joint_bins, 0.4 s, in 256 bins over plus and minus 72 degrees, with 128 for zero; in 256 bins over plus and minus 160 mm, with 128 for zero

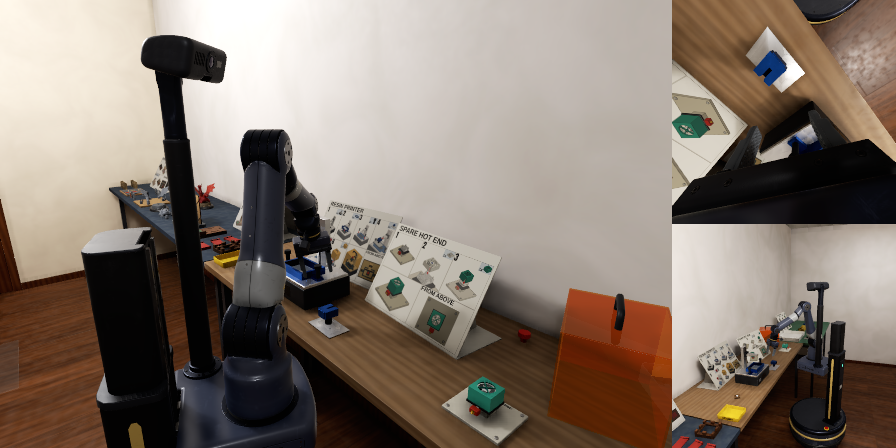R joints -62 25 92 -8 52 -16, 294 391 169, 19 12 -98, -98 14 -17, 70. Torso joints 470. Base. Camera 3 -748 649, 29 92 -27, 95 -30 -1

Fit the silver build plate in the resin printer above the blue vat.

127 124 138 121 121 65 163 128 128 128 128
